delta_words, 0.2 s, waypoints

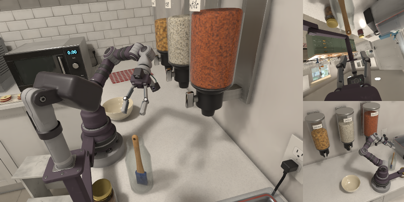R -68 255 412, -23 53 -82, 96 -1 -27, 40. Camera 542, -4 50 87, 100 8 0

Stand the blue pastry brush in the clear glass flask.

R right 1 up 14 away 3 tipleft 1
